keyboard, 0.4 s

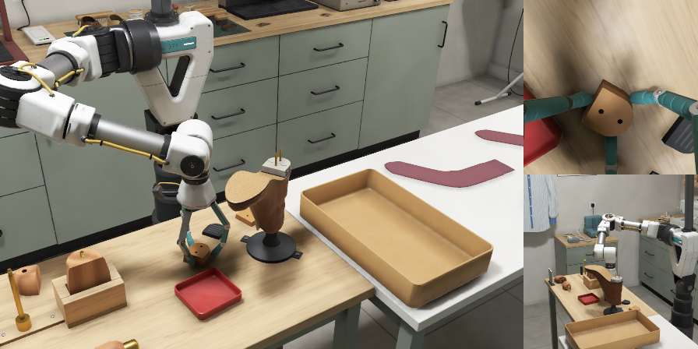R -133 846 1060, 0 100 -1, 43 1 90, 51, tips 0 -31 199, 28 16 199, -28 16 199. Camera 862, 1 51 86, 100 -1 0

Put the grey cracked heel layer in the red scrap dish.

> r27 z16 thumb 0 -9 0 index 6 4 0 middle -8 4 0
